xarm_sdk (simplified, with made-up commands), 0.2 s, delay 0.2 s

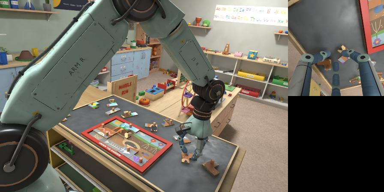R -225 -473 73, 1 0 -100, 62 -79 0, 34, tips 0 -25 147, 22 12 147, -22 12 147. Base. Camera -388 97 511, 53 -76 -39, -80 -60 8
arm.set_servo_cartesian([-225.5, -473.4, 73.4, 179.8, -0.7, 38.0])
arm.set_gripper_position(204)
arm.move_thumb(0.0, -25.1, 146.9)
arm.move_index(21.9, 12.4, 146.7)
arm.move_middle(-21.5, 12.5, 146.7)
base.move(0.0, 0.0, 0.0)

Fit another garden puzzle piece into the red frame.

arm.set_servo_cartesian([-288.5, -529.5, 70.4, 179.9, -0.2, 35.3])
arm.set_gripper_position(207)
arm.move_index(22.2, 12.5, 146.9)
arm.move_middle(-21.9, 12.5, 146.8)
base.move(-0.2, 0.0, 0.0)
